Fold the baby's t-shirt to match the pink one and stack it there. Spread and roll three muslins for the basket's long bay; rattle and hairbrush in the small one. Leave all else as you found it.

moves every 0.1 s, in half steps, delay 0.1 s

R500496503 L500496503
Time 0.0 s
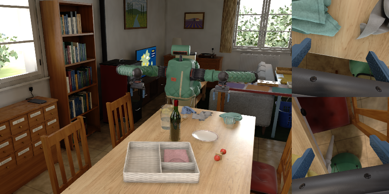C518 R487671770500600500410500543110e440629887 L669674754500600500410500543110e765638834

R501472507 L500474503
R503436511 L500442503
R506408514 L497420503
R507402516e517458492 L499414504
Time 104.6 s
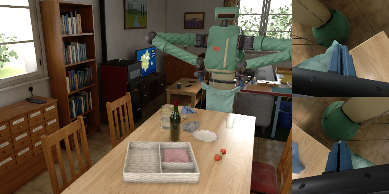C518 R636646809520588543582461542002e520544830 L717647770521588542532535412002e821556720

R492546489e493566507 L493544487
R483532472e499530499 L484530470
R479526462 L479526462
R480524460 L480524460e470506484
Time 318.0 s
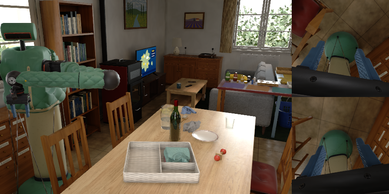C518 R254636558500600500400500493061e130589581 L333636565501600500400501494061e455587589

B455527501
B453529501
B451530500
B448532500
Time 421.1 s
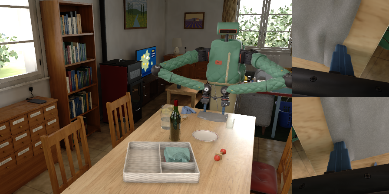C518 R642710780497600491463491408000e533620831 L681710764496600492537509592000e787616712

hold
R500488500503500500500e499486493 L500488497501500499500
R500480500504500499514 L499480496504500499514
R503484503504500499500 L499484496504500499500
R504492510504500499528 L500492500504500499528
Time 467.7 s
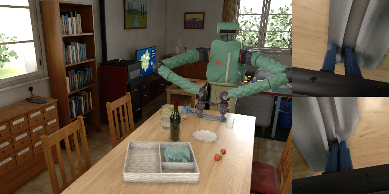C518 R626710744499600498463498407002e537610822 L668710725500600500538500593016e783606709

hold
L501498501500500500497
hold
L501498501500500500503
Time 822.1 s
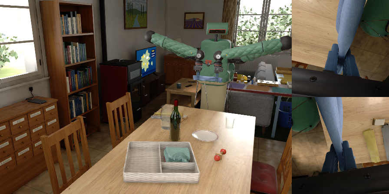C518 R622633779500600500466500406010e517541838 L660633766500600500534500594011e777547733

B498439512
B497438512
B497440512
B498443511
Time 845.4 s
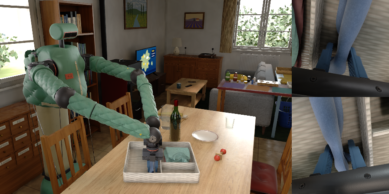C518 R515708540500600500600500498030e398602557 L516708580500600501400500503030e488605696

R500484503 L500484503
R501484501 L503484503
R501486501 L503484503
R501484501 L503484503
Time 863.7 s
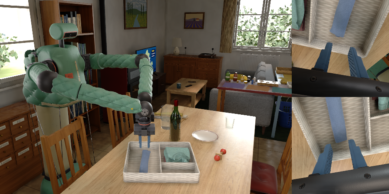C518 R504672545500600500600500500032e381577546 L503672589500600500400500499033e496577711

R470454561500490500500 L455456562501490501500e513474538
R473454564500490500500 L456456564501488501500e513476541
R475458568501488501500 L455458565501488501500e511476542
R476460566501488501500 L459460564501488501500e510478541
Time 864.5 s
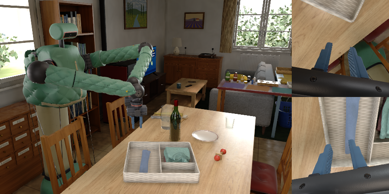C518 R493655571500600500599500517032e372565544 L485655615501600500401501483033e502558734

R484466572501486501500e520490511 L465468566501486501500
R484470575501486501500e521490513 L466470568501486501500
R487470575500486500500e527490516 L467470569500486500500
R490472578500486500500e531494517 L469472571500486500500
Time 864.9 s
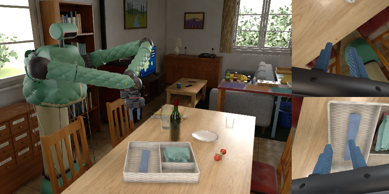C518 R489648587500600500596500527032e373561545 L478648629500600500404500473033e503551746

R493472581500486500500e537494520 L470472572501484501500
R494474585500484500500e540494523 L472474576501484501500
R494474585500482500500e541494524 L472474576500484500500
R497476585501482501500e544492527 L473476575500484500500
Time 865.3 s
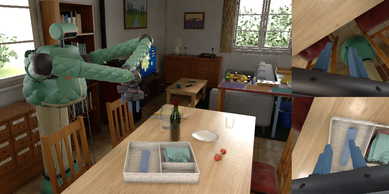C518 R488643603501600500593499537032e377557548 L472643644500600500407500463033e503545760

R499478578501484501500 L477478568501484501500
R500482568500488500500 L482482558501486501500
R501488555500490500500 L487486547500488500500
R500492540500492500500 L490492533500492500500
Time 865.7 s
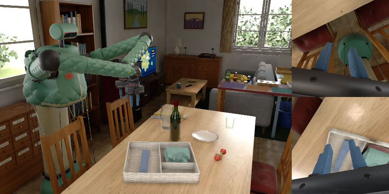C518 R488639620500600500588500548032e384554553 L467638659500600500412500452033e502542772

R499494524500494500500 L492494520
R497494511 L494494508
hold
hold
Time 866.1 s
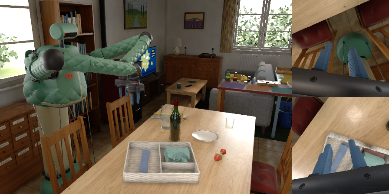C518 R488638625500600500586500551032e387553555 L466638663500600500414500449033e501541777

hold
L499498501500498500500
hold
R499498501
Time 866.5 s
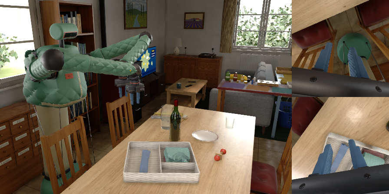C518 R488638626500600500586500552032e387553555 L466637663500600500414500449033e501541777

R500502500
R501502499
hold
hold
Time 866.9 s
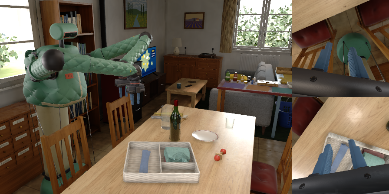C518 R488638626500600500586500551032e387554555 L466638664500600500414500448033e501541778

hold
B500499503
B500499511
B500500523
B500500535
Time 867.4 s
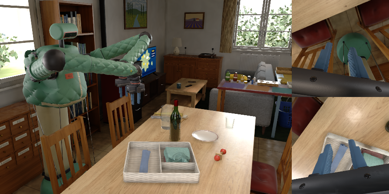C518 R489638626500600500585500552032e389554556 L466638664500600500415500448033e501541780

L500498506500500500500 B500500545
B500500554
B500500563
B500500571
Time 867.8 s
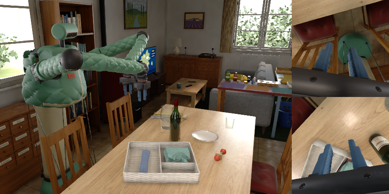C518 R501638648500600500578500563032e411554565 L473638683500600500423500437033e492541801

B500500575
B500500579
B500500579
B500501579
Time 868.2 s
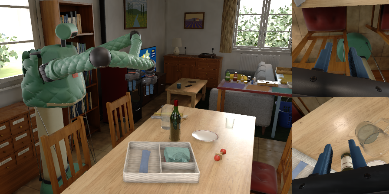C518 R514638688500600500562500579032e444554586 L479638715500600500438500421033e472541834

B500501577
B500500573
B500500568
B500500558
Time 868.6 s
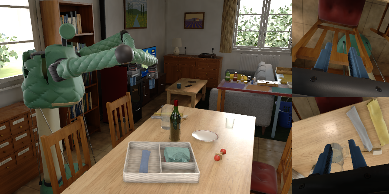C518 R518638731500600500542500591032e473554616 L478638750500600500458500409033e444541864

B500500550
B500500540
B500500529
B500500517
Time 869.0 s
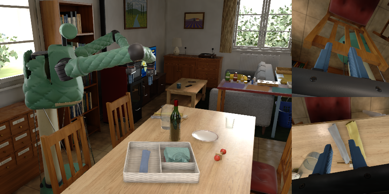C518 R515638759500600500528500596032e488554638 L472638772500600500472500404033e422541879

hold
hold
hold
hold
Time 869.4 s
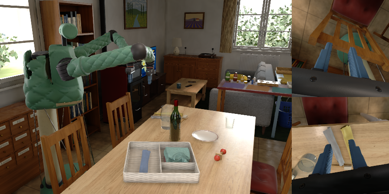C518 R514638764500600500525500597032e491554643 L471638776500600500475500403033e417541882

hold
R506498500 L508502500 B500500500
R517502500 L521508499
R538510499500498500500 L541514496500498500500
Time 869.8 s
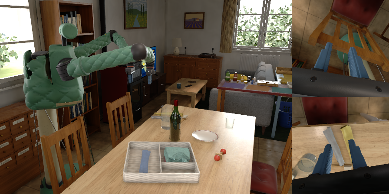C518 R515638764500600500525500597032e491554643 L472638776500600500475500403033e417541882

R558518499e511526520 L558520493500496500500
R576528497500496500500e514532528 L574528492500496500500
R586536499e517542534 L583534493500496497500
R586540499501496499500e518548535 L585542494500496497500
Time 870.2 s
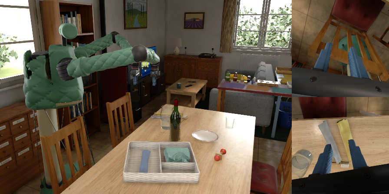C518 R526642764500600500524500597032e492558646 L484642775499600500477500403033e424545877

R581542499501496499500e517548537 L579544494
R576544497e517552540 L575546493500496500500
R572550499500496497500e517554545 L572550493
R571552497e516552547 L569554493
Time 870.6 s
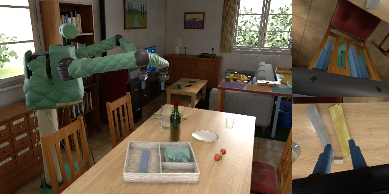C518 R545653764499600500521500598032e495566651 L502652773499600500479500402033e433553870

R565554497 L565554494500498497500
R562556497500498500500 L562558494500496497500e542556460
R558560496 L557560494e541558459
R555564496500498497500 L552564493e541560456
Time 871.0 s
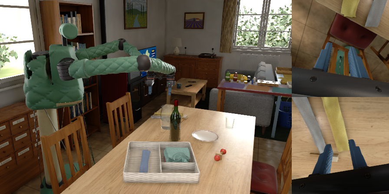C518 R560665763499600500519500598032e498575657 L517665772499600500481500402033e442562863

R552570496500498497500 L551570494e540568458
R547574496 L545574494500498497500e537572458
R541578499501498499500 L542578494e534576458
R534572497 L535572496500498500500e530572459
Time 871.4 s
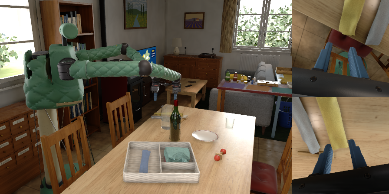C518 R572680762499600500518500598032e499585665 L528680770500600500482500402033e449572855

R525558497 L527558496e523562466
R516540499 L516542499e517548472
R508522500 L507524499500500497500e514538477
R500508500499500499500 L500508500
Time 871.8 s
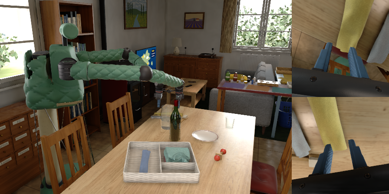C518 R578693762499600500517500599032e499595670 L535693769499600500483500401033e453582849

hold
hold
hold
hold
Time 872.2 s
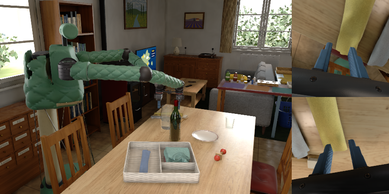C518 R579695762500600500517500599032e499596671 L535696769500600500483500401033e453583849

hold
R497496503 L499498501
R496496504 L500500503
R496496504 L500502503
hold
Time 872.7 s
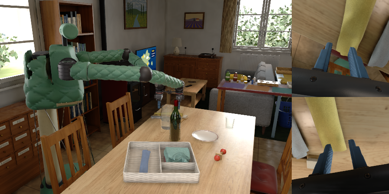C518 R579696762500600500517500599032e499596671 L536696770500600500483500401033e453583849

L499496501
hold
hold
R497504500 L499498501
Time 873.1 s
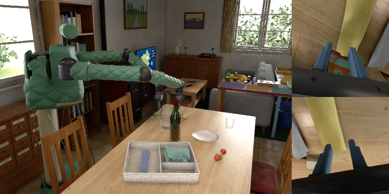C518 R579696762500600500517500599032e499596671 L536696770500600500483500401033e453584849

R496518501 L501500501497500500500
R494528503497500500500 L501502501496500501500
R494530503 L501502501496500501500
R494530503497500500500 L503502500
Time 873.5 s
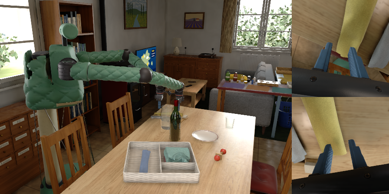C518 R578700763500600499517501599032e499599673 L537697770499600498483498401033e453585849

R496530501497500500500e494538542 L501500499496500499500
R496520501 L499500499
R496508501 L499498501
hold
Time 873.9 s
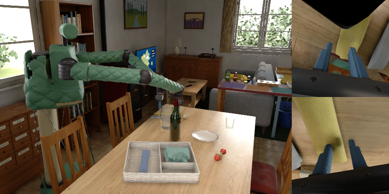C518 R578706763499600498517502599032e499602675 L537698770500600496483496402033e453586850

hold
R497498500
R497506500
R496514499
R497516497
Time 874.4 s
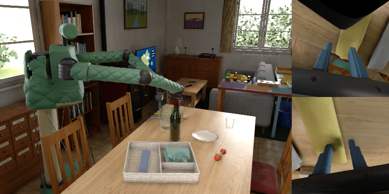C518 R578707763500600498517502599032e499603676 L537698770500600496483496402033e453586850

R499510499500500500495
R497504497
R496498496499500499490
R496498496
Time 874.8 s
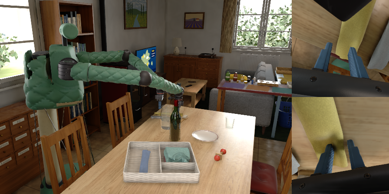C518 R578710762499600498517502599028e499605676 L537698770500600496483496402033e453586850

R496500496500500500496
R497498494
R497498494500500500495
R497500494
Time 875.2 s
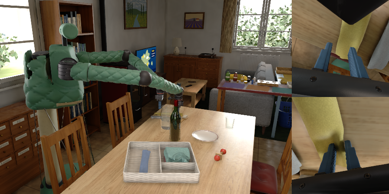C518 R578710761500600497517503599018e499605675 L537698770500600496483496402033e453587850

R496500496500500500496
R494500494
R496500493500500500496
hold
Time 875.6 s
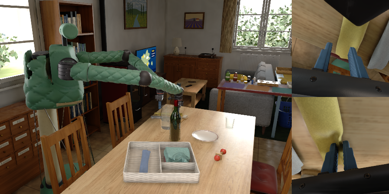C518 R578710761500600497517503599012e499604674 L537698770500600496483496402033e453587850

R497500494500500500495
R496500493500500500495
hold
R496500496
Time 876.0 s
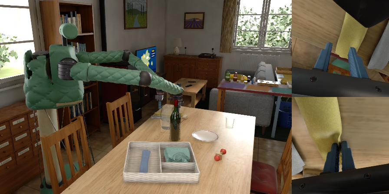C518 R577710759500600498517502599007e499604673 L537698770500600496483496402033e453587850

R497498497
R496490499
R497484500e500508528
R497486500
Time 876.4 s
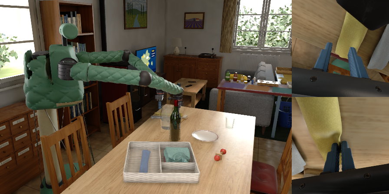C518 R577710759500600498517502599007e499604672 L537698770500600496483496402033e453587850

hold
R497494500
hold
hold
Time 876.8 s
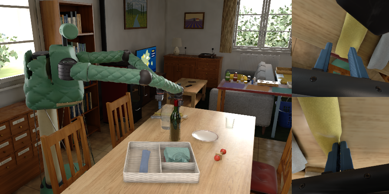C518 R577708759500600497517503599003e499602672 L537698770500600496483496402033e453587850

hold
R496484499
R496472499
R496466499
R494466497
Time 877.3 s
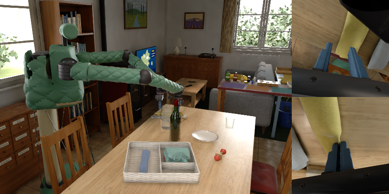C518 R577706759500600497517503599003e499601671 L538698770500600496483496402033e453587850

R496466496
R496468499
R496480499
R497490500
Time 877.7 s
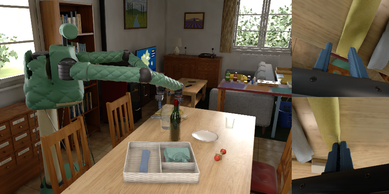C518 R577699758500600498517502599003e499597668 L537698770500600496483496402033e453587850

hold
hold
hold
hold
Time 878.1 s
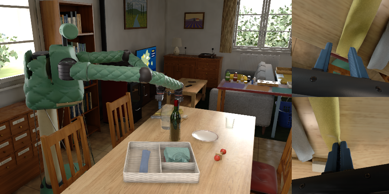C518 R577699758500600497517503599003e499597668 L537698770500600496483496402033e453587850

hold
L499516496499500501503
L500534492499500501504
L501544490e516544467
L501540493e516540467
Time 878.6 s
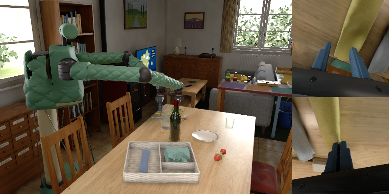C518 R577699758500600497517503599003e499597668 L538703768499600495483495402037e453590848

L500534494e510542476
L497526500501500499496
L497510500
L497500497500500500491
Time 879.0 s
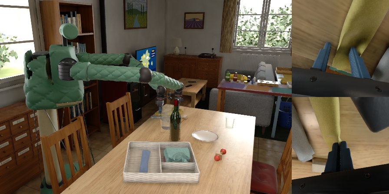C518 R577699758500600497517503599003e499597668 L538710767499600496483496402037e455594845

L496500496
L496500496500498500495
L496498496
L497498497500500500496
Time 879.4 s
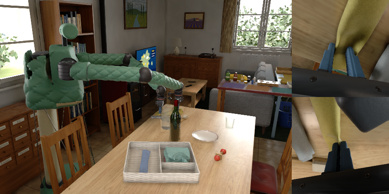C518 R577699758500600497517503599003e499597668 L538710766499600496484496401023e455594845

L496498496
L496500496500500500495
L496500496
L496500496499500499495
